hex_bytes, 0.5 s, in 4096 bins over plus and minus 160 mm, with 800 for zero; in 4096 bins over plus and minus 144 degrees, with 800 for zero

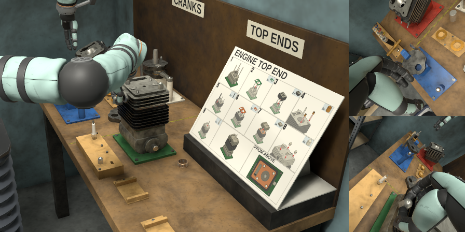R -151 500 1100, 1 100 0, -38 0 93, 4, tips 15 26 90, 15 49 91, 6 37 53. L -329 430 1402, 19 91 -38, 42 -42 -80, 32, tips 13 -16 105, 20 -61 105, 5 -62 105. Base. Camera 1477, 1 44 90, 100 -2 0

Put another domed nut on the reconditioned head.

6B185F5BE7FD8046E9FFF800800800800800800800800800800800800800800800989800800800800800800800800800800800800
